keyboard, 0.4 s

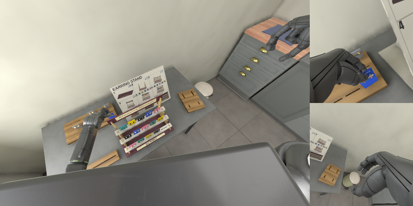R 352 205 293, -1 100 0, -15 0 99, 36, tips 13 15 104, 20 63 105, 5 63 105, -9 34 56, -18 32 50. L -314 719 333, 26 95 16, 51 0 -86, 0, tips 13 -34 104, 20 -45 105, 5 -44 106, -8 -34 52, -17 -33 47. Base. Camera 1576, 0 86 51, 100 0 0

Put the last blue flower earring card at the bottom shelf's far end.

L> d11 r81 w3 e1 l1 ring 0 0 -2 little 0 0 -2
